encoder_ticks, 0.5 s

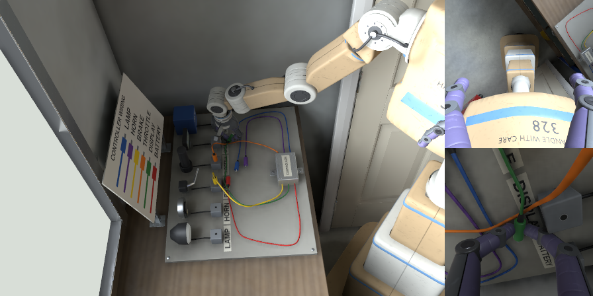R joints 10 32 54 41 2 -76 12, 149 -694 888, -17 -5 -98, 28 -96 0, 8, tips 0 -12 145, 0 13 146. L joints 161 -12 -117 81 -48 74 -75, 284 -3 1446, 0 0 -100, 0 -100 0, 126, tips 0 75 146, 0 -74 147. Torso joints 737. Base. Camera 851 -1 2090, -42 -45 -79, -63 77 -10
2164,2414,2666,2515,2068,1188,2185,8,0,-12,145,0,13,146,3875,1914,712,2975,1496,2889,1197,126,0,75,146,0,-74,147,737,0,0,2048

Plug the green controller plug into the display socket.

2137,2392,2684,2628,2069,1107,2177,0,0,2,139,0,-8,136,3875,1917,713,2978,1496,2888,1197,126,0,75,146,0,-74,147,737,0,0,2048
